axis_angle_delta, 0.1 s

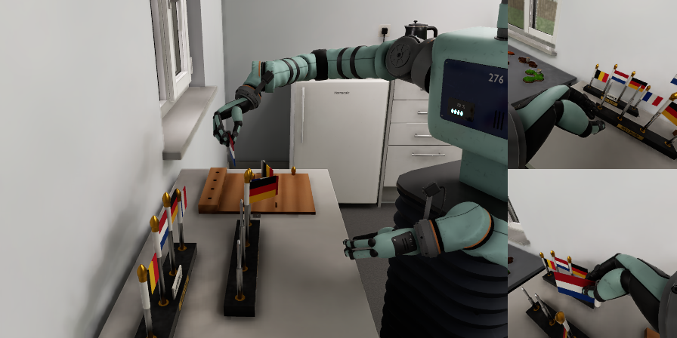R 513 -291 266, 20 68 -71, 96 -30 -1, 0, tips 13 34 104, 20 44 105, 5 44 105. L 392 31 145, 26 -87 -43, -96 -29 0, 13, tips 13 -27 104, 18 -52 105, 4 -52 105. Base. Camera 841 601 589, -37 -85 -38, -92 40 -1

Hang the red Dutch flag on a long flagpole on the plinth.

right position: 2.7 4.3 0.7; rotation: -0.02 -0.06 -1.00 10.0; thumb: 0.1 1.3 -0.5; index: -0.2 -0.6 -0.2; middle: -0.1 -0.7 -0.3
left position: 0.0 0.0 0.0; rotation: -0.61 -0.26 -0.75 0.1; gripper: 1.4; thumb: 0.0 0.0 0.0; index: 0.0 0.0 0.0; middle: 0.0 0.0 0.0
base: 0.0 0.0 0.0
